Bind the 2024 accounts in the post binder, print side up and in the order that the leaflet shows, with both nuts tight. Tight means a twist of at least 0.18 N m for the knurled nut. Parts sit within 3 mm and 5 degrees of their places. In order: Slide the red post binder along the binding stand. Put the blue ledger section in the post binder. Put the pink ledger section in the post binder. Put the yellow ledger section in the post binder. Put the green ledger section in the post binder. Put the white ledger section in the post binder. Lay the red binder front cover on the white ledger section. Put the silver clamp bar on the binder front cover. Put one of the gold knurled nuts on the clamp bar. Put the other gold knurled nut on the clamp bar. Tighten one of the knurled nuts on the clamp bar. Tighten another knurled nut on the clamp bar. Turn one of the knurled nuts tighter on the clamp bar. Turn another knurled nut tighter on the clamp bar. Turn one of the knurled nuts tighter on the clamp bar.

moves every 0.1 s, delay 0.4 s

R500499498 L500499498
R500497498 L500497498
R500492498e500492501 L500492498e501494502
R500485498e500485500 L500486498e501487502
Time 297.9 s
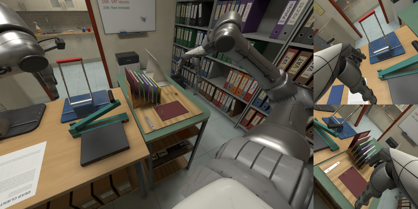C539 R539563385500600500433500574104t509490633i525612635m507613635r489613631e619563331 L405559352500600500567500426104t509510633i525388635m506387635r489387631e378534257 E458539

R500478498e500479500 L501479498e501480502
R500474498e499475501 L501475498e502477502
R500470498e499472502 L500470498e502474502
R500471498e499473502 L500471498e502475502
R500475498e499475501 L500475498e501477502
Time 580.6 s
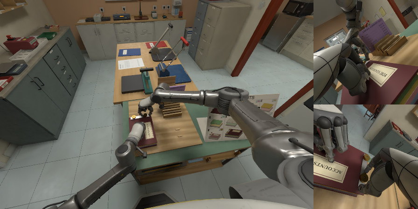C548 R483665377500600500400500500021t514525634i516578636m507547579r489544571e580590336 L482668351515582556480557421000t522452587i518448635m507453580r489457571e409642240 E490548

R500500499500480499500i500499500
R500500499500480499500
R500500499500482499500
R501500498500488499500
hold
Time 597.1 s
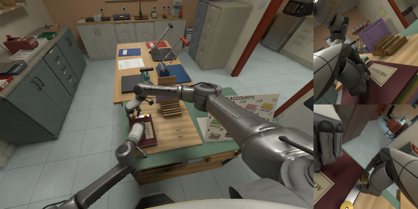C548 R464665373499600500409500459020t514526635i516577636m507547579r489543571e555587339 L482668351515582556480557421000t522452587i519448635m507453580r489457571e409641240 E490548

R501500500t501505500i500496500
Ri500494500
Rt501506500i500498500
Rt501505500i500499499
Rt501505500
R502500499t501505499
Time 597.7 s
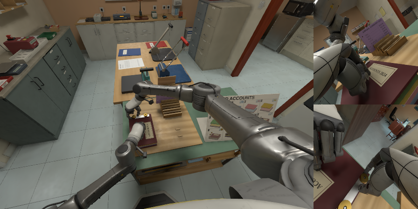C548 R464665373500600500409500458019t515527634i516576636m507547580r489544572e553587339 L482668351515582556480557421000t522452587i519448635m507453580r489457571e409641240 E490548

Rt501506500
Rt501505500
Rt500499500
Rt501511496i502488497m500500499r500500498
Rt502522491i503477493m500500496r500500497
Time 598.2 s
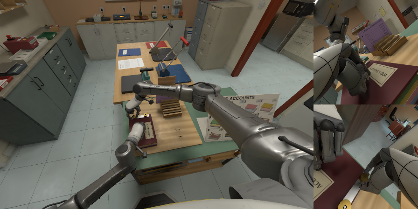C548 R464665374500600500409500458013t516532634i516575635m507547580r489544572e553587339 L482668351515582555480557421000t522452587i519448635m507453580r489457571e409641240 E490548

Rt503531487i504470489r500500497
Rt503529487m500500497r500500497
Rt503530487i505472489m500500497r500500497
Rt503530487m500500497r500500497
Rt503530488m500500497r500501497
Rt503530487m500500497r500501497
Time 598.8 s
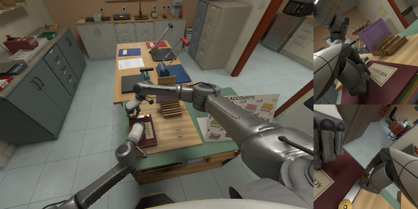C548 R464665373500600500409500458008t516536633i516571634m507547577r489544569e553587339 L482668351515582555480557421000t522452587i519448635m507453580r489457571e409641240 E490548

R500499499500502500500t503530487m500500497r500501497
R500499499500508500500t503530487m500500497r500501497e505497501
R501499499500516500500t503530487m500500497
R501499499500520500500t503530487m500501498r500501498
R501499499500520500500t503530487r500501499
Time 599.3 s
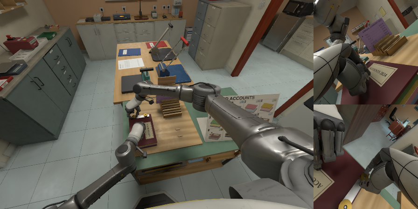C548 R464665373500600500409500458007t516536634i516571634m507548572r489544564e553587339 L482668350515582555480557421000t522452587i519448635m507453580r489457571e409641240 E490548

R501499499501520500500t502530487
R500499499501519500500t502530487
R500499498500512501500t502530488
Rt502529487
R500499497t502529487
